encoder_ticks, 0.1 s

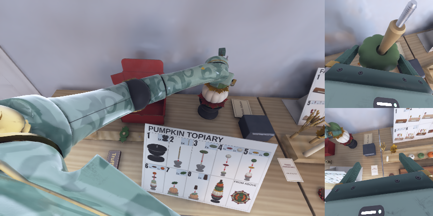R joints 89 61 -76 84 -104 72 -34, 598 -346 1209, 53 36 -76, 57 -82 0, 110. L joints 61 10 -56 57 36 -66 -117, 710 125 1022, 73 1 -69, 1 -100 0, 110. Torso joints 443. Base. Head 33 50. Camera 100 42 1476, 54 35 -77, 54 -84 0
3063,2746,1181,3005,865,2864,1663,110,2741,2165,1411,2692,2455,1300,716,110,443,0,0,2048,2423,2616

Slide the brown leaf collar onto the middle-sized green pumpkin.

3063,2747,1181,3006,865,2864,1664,110,2732,2179,1416,2733,2461,1271,731,110,443,0,0,2048,2423,2616
